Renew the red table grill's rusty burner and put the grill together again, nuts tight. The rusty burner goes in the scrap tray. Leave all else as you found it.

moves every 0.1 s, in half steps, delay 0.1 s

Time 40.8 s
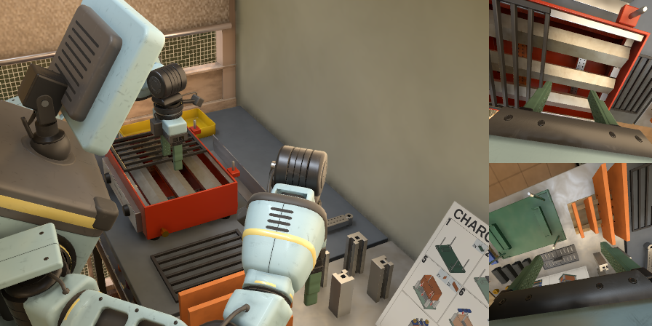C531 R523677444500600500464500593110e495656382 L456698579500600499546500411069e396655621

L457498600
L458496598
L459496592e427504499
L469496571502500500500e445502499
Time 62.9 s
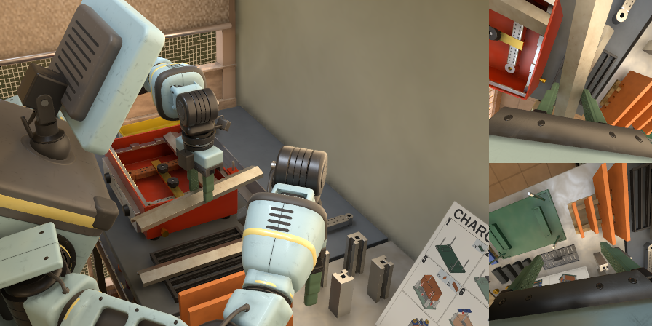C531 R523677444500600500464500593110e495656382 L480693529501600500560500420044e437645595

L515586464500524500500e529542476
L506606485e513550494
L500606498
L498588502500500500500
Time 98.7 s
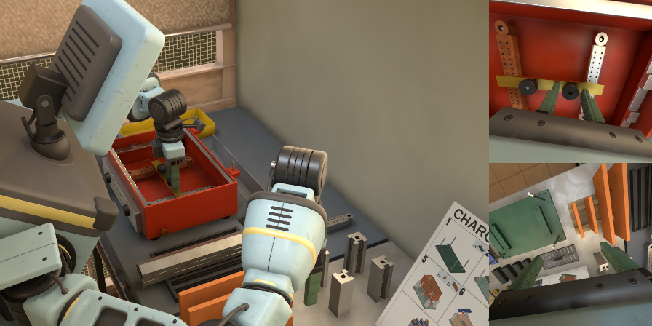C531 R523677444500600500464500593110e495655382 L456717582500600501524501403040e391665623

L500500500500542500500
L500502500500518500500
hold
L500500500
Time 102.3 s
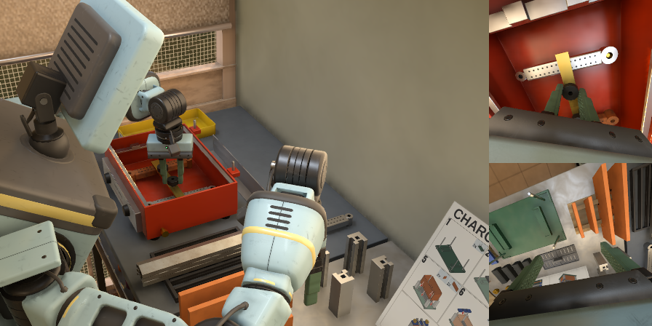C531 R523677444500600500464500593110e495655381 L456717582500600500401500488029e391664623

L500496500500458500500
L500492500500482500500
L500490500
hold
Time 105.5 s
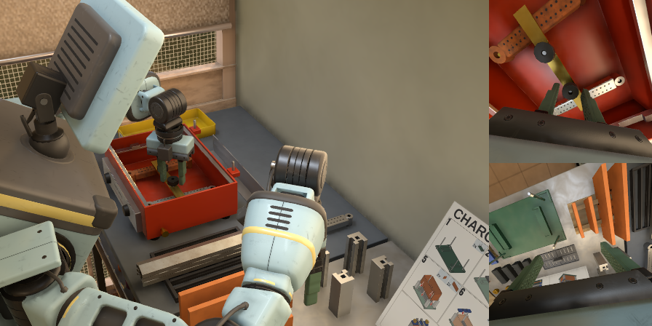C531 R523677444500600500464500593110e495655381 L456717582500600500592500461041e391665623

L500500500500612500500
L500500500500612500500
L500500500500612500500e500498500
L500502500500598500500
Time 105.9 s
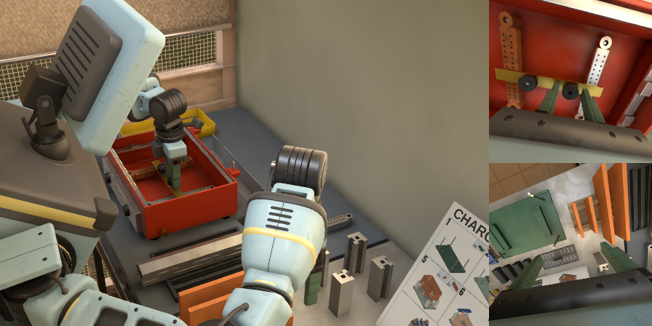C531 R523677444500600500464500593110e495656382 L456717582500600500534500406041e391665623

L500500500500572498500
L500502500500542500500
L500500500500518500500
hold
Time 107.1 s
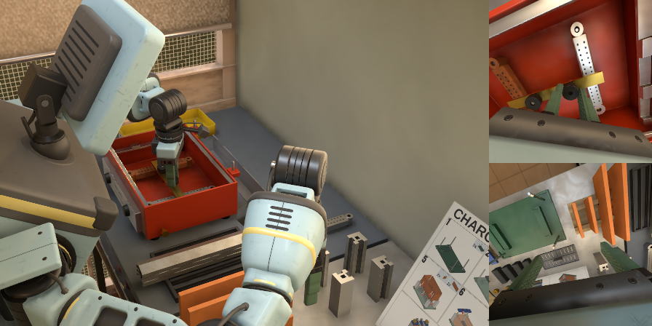C531 R523677444500600500464500593110e495655382 L456717582500600500494500400029e391665623

L500500500500414500500
L500500500500394500500
L500500500500388500500e500496500
L500500500500388500500
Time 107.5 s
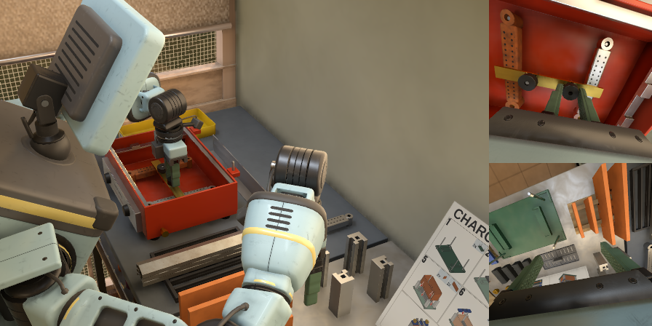C531 R523677444500600500464500593110e495655382 L456717582500600500555500416029e391665623

L500500500500388500500
L500500500500388500500
L500500500500386500500e500496500
L500500500500388500500
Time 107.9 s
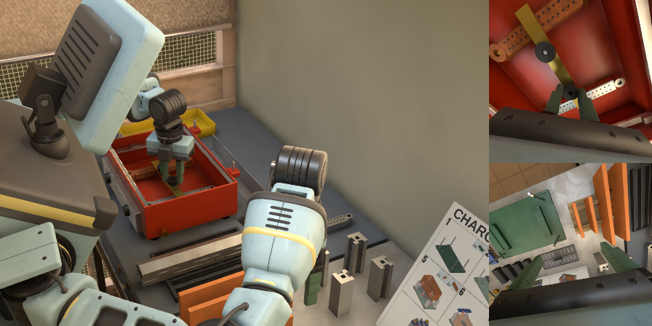C531 R523677444500600500464500593110e495655382 L456717582500600500599500484029e391665623

L500500500500388500500
L500500500500388500500
L500500500500388500500e500496500
L500500500500386500500
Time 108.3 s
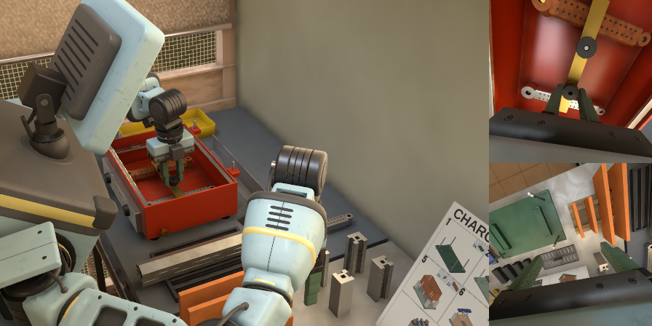C531 R523677444500600500464500593110e495655381 L456717582500600501579500562029e391665623

L500500500500386500500
L500500500500388500500e500498500
L500500500500388498500
L500500500500388498500
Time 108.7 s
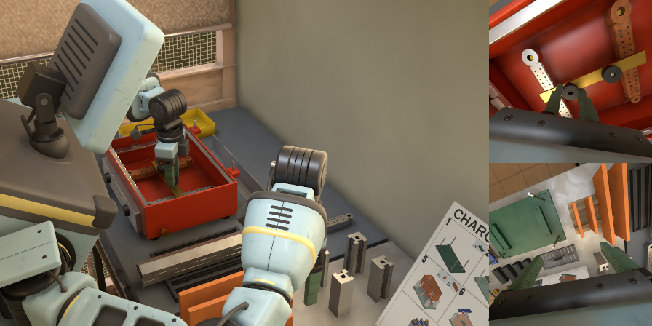C531 R523677444500600500464500593110e495655381 L456717582500600500507500600029e391665623

L500500500500388500500e502498500
L500500500500386500500
L500500500500386498500
L500500500500388498500e496496501
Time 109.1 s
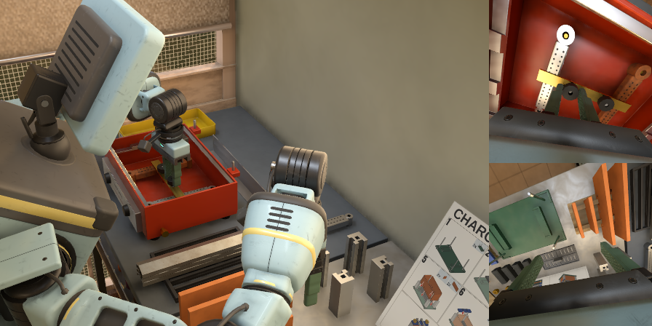C531 R523677444500600500464500593110e495656382 L456717582500600500431500572029e391664623

L500500500500388500500
L500500500500388500500
L500500500500388500500
L500500500500402500500e500498500
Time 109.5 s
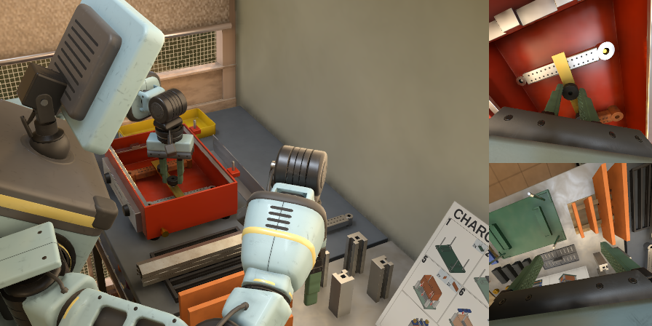C531 R523677444500600500464500593110e495655382 L456717582500600500400500498029e391664623

L500500500500428500500
L500496500500458500500
L500492500500482500500
hold
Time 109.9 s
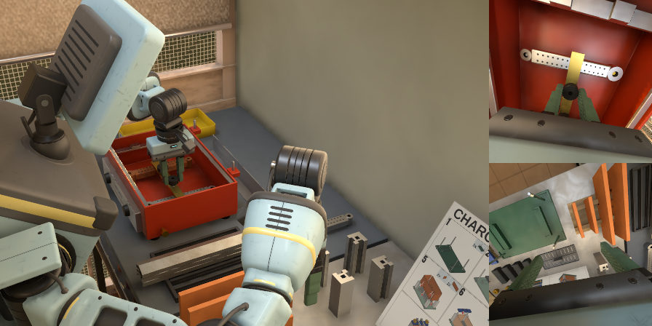C531 R523677444500600500464500593110e495655382 L456717582500600500411500454029e391664623

L500496500
hold
hold
hold
L500482500
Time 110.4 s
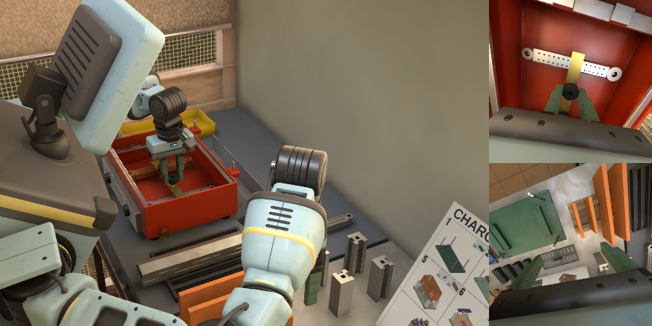C531 R523677444500600500464500593110e495655382 L456716582500600500411500454029e391664623

L496464499
L477466491
L453488482
L445526477
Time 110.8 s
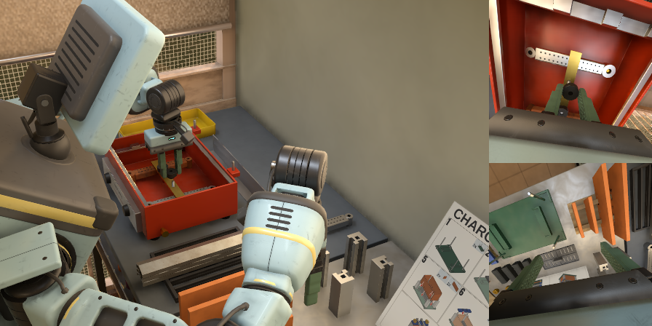C531 R523677444500600500464500593110e495655382 L454711581500600500411500454029e390662623

L449560478e466514504
L468572486
L489562495
L498544498
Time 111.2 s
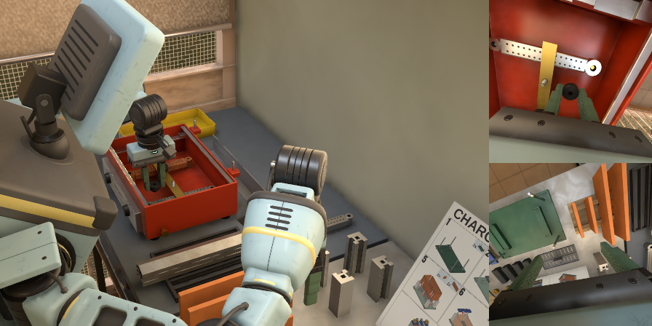C531 R523677444500600500464500593110e495655382 L444720577500600500411500454029e383665624

L500528500
hold
L500504500
hold
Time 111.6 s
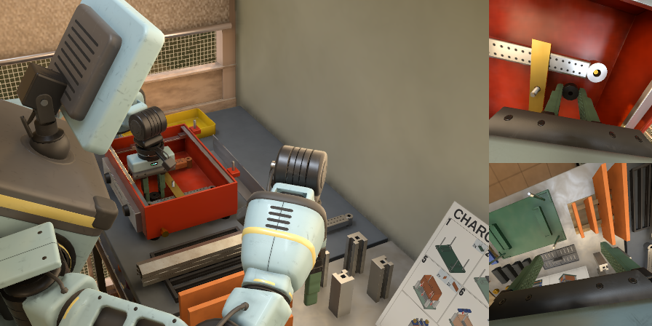C531 R523677444500600500464500593110e495655382 L444727577500600500411500454029e383667624

hold
L500504500500500500512
hold
hold
hold
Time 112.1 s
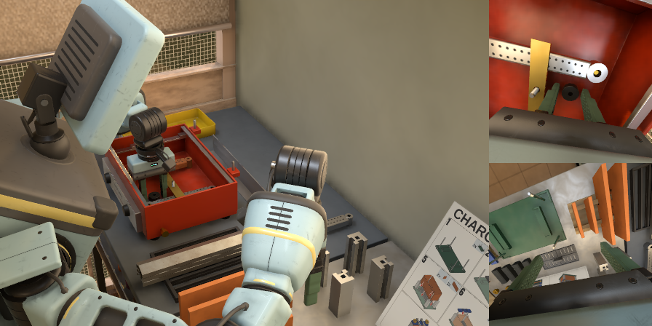C531 R523677444500600500464500593110e495655382 L444727577500600500411500454041e383667624

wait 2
L500482502
L500462502500502500500
L500436502500510502500
L501424504500524502500
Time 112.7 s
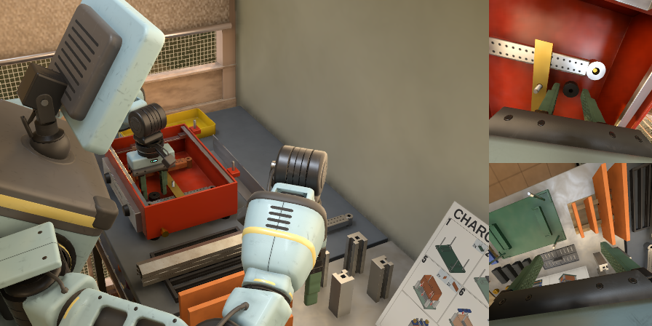C531 R523677444500600500464500593110e495655382 L444723577500600500411500454041e383666624

L503438506500548500500
L501464510500570500500e494482501
L502486512500582500500
L502496512500584500500
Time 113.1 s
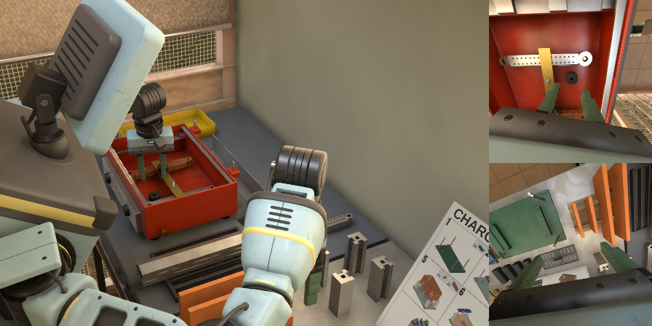C531 R523677444500600500464500593110e495655382 L444711578500600500401500486041e383662624

L502502512500586500500
L504500514500588500500
L504500514500588500500
L502500512500586500500
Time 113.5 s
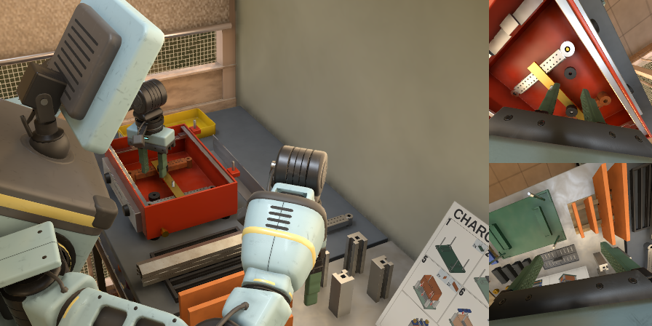C531 R523677444500600500464500593110e495655381 L445710581500600500412500547041e382663624

L502500512500586500500e494496501
L502500512500588500500
L502500512500588500500
L502500512500586500500
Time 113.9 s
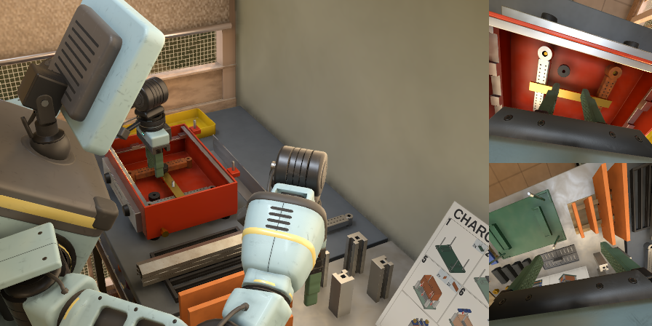C531 R523678444500600500464500593110e495656382 L445710584500600500458500591041e380663624

L502500512500586500500
L504500512500588500500
L504500512500588500500e496496501
L502500514500586500500e496494499
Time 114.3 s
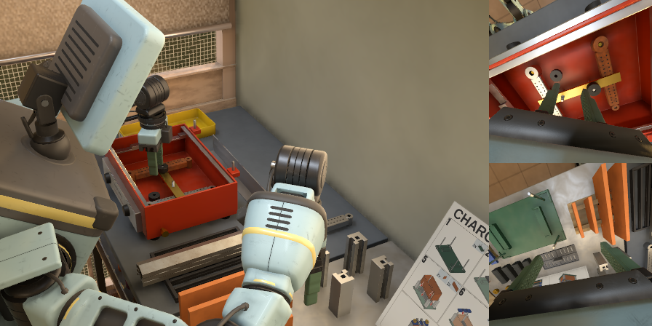C531 R523677444500600500464500593110e495655382 L445710586500600500521500598041e379664624

L502500514502586500500
L502500512500588500500
L502500512500588500500
L502500512500586500500
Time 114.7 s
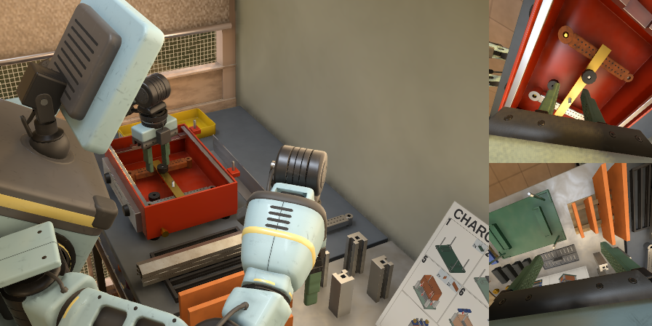C531 R523677444500600500464500593110e495655381 L446710589500600500576500565041e378663624

L502500512500586500500
L502500512500586500500e494496501
L502500512500586500500e494492501
L504500512502588500500
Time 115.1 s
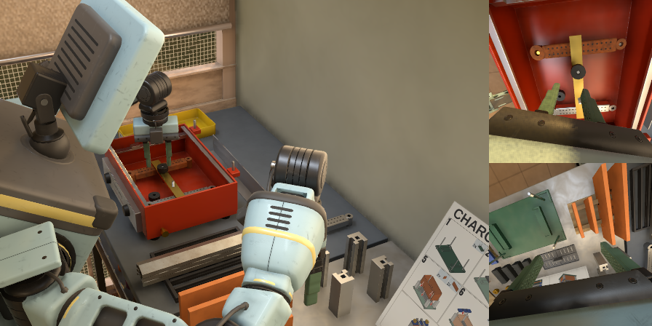C531 R523677444500600500464500593110e495655381 L446710592500600500600500507041e377664624

L504500512500588500500
L502500514500588500500
L502500514500586500500
L502500512500588500500
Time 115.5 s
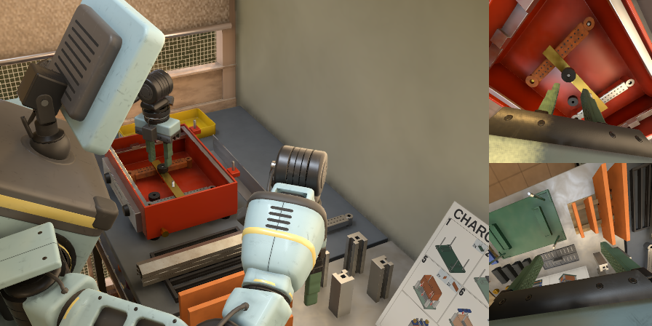C531 R523677444500600500464500593110e495655382 L447710594500600500584500446041e377664624

L502500512500588500500
L502500512500586500500
L504500512500584500500e498496500
L503500510500578500500e496494501
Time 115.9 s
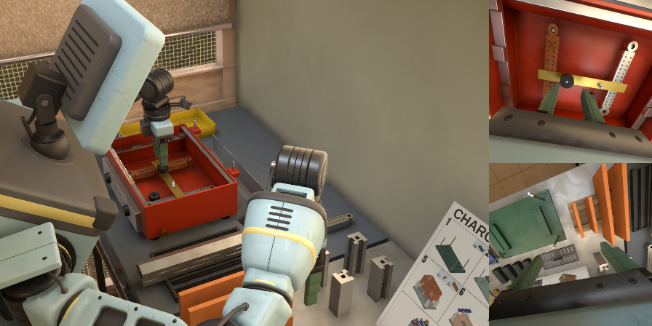C531 R523677444500600500464500593110e495655382 L447710597500600500534500406041e376665624

L501500508500558498500
L501500506500536500500
L501500504500518500500
L500500500
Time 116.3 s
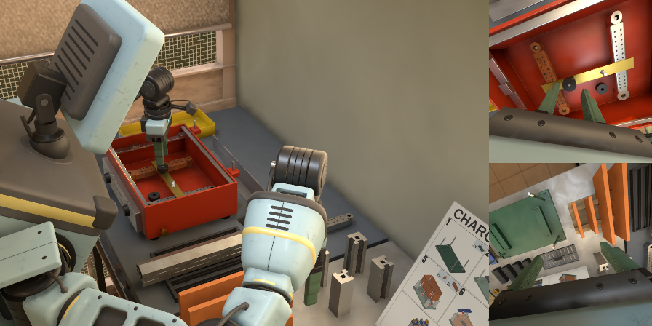C531 R523677444500600500464500593110e495655381 L447710599500600500491500400041e375664624

hold
hold
hold
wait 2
L500510502
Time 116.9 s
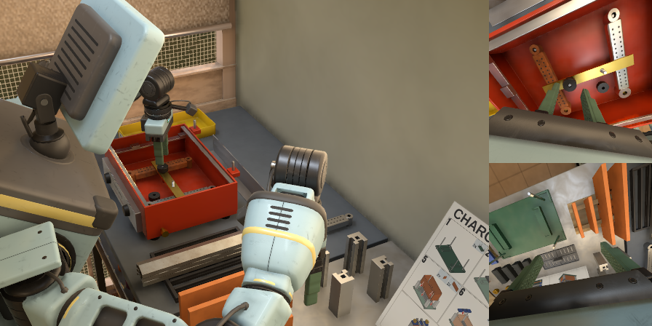C531 R523677444500600500464500593110e495655381 L447710599500600500489500401041e375664624

L501520504
L500528502
L500530500
L500526500
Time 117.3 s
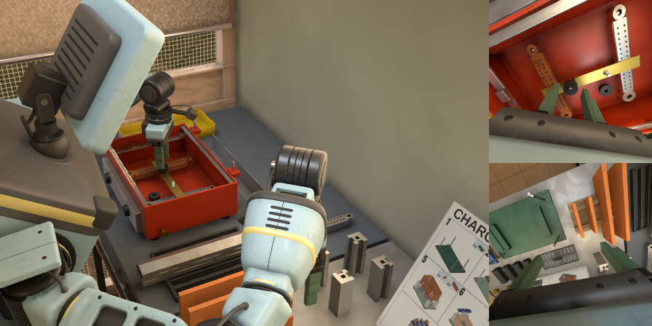C531 R523677444500600500464500593110e495655381 L447715599500600500489500401041e375665624

L500520500
L500512500
hold
hold
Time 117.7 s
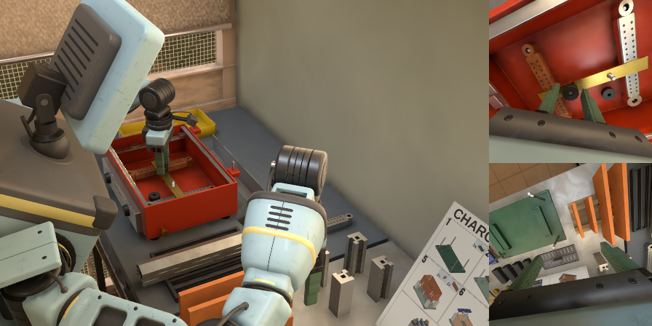C531 R523677444500600500464500593110e495655381 L447718599500600500489500401041e375666624

L500500500500500500460
hold
hold
hold
hold
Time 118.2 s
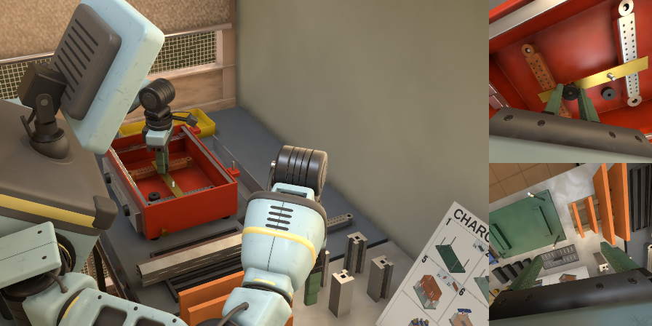C531 R523677444500600500464500593110e495655381 L447718599500600500489500401029e375666624

hold
L500500500500482500500
L500500500500460500500
L500500500500428500500
L500500500500402500500
